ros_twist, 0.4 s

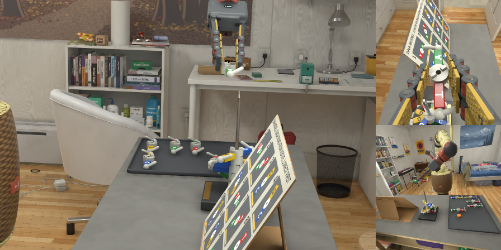R 710 -45 344, 5 -82 -57, -100 -7 2, 30. Camera 696 -1428 527, -5 97 -24, 100 6 3

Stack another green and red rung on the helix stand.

twist: {linear: {x: 0.019, y: 0.009, z: -0.031}, angular: {x: 0.00, y: -0.02, z: -0.16}}
gripper: {position: 0.000}
